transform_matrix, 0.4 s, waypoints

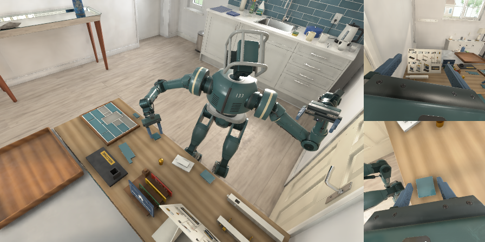R 388 -324 25, 27 54 -80, 89 -45 0, 62. L 323 380 455, 95 -32 -7, -32 -93 -18, 110. Base. Camera 1057 99 936, -66 -26 -70, -45 89 9
right matrix: 0.356 0.893 0.274 0.388 0.712 -0.449 0.539 -0.324 0.605 0.003 -0.796 0.025; gripper: 0.062
left matrix: 0.008 -0.325 0.946 0.323 -0.193 -0.928 -0.317 0.380 0.981 -0.181 -0.070 0.455; gripper: 0.110
base: 0.000 0.000 0.000

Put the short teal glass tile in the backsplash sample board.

right matrix: 0.356 0.893 0.275 0.388 0.712 -0.450 0.539 -0.324 0.605 0.004 -0.796 0.020
left matrix: 0.007 -0.325 0.946 0.323 -0.193 -0.928 -0.317 0.380 0.981 -0.181 -0.070 0.455
